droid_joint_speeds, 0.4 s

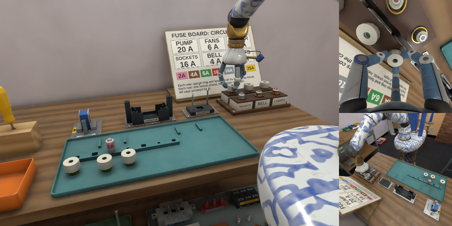R joints 5 59 -2 61 2 60 -115, 662 -58 79, 0 1 -100, -31 95 1, 32, tips 0 -24 145, 20 11 146, -20 13 146. Torso joints 579. Base. Camera -110 384 371, 88 -21 -43, -24 -97 -4

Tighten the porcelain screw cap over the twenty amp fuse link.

[-0.19, 0.03, -0.40, 0.01, 0.41, 0.02, 1.84, 0.89, 0.000, 0.013, -0.007, -0.018, -0.006, -0.011, 0.012, -0.008, -0.011, 0.000, 0.000, 0.000, 0.000]
